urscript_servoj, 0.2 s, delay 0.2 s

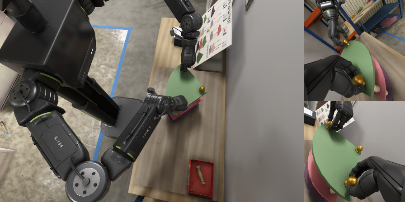R joints 91 43 -108 113 56 -48 51, 509 -86 264, -1 -1 -100, 83 56 -2, 19, tips 10 23 104, 20 54 105, 5 55 105, -8 34 49, -18 33 45. L joints 91 45 -106 92 118 -48 -52, 517 123 264, 0 2 -100, -8 100 2, 19, tips 14 -22 104, 20 -55 105, 5 -53 105, -8 -34 49, -17 -33 45. Torso joints 928. Base. Camera 491 -308 941, -14 32 -94, 98 17 -8
servoj([1.5941, 0.7568, -1.8774, 1.9701, 0.9742, -0.8301, 0.8848]) # right
rq_move(194) # right
set_thumb([0.010, 0.023, 0.104]) # right
set_index([0.020, 0.054, 0.105]) # right
set_middle([0.005, 0.055, 0.105]) # right
set_ring([-0.008, 0.034, 0.049]) # right
set_little([-0.018, 0.033, 0.045]) # right
servoj([1.5830, 0.7773, -1.8513, 1.6138, 2.0594, -0.8383, -0.9026]) # left
rq_move(194) # left
set_thumb([0.014, -0.022, 0.104]) # left
set_index([0.020, -0.055, 0.105]) # left
set_middle([0.005, -0.053, 0.105]) # left
set_ring([-0.008, -0.034, 0.049]) # left
set_little([-0.017, -0.033, 0.045]) # left
set_torso([0.928])
set_base([0.000, 0.000, 0.0000])

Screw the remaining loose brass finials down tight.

servoj([1.5919, 0.6617, -1.8748, 2.0303, 0.7730, -1.1816, 1.5099]) # right
rq_move(241) # right
set_thumb([0.013, 0.029, 0.103]) # right
set_index([0.020, 0.051, 0.104]) # right
set_middle([0.005, 0.051, 0.104]) # right
set_ring([-0.009, 0.035, 0.048]) # right
set_little([-0.018, 0.034, 0.043]) # right
servoj([1.5029, 0.6612, -1.7307, 1.3859, 2.2123, -1.2039, -1.4382]) # left
rq_move(239) # left
set_thumb([0.013, -0.029, 0.103]) # left
set_index([0.020, -0.051, 0.104]) # left
set_middle([0.005, -0.051, 0.104]) # left
set_little([-0.018, -0.034, 0.044]) # left
set_torso([0.926])
set_base([0.000, 0.000, 0.0003])
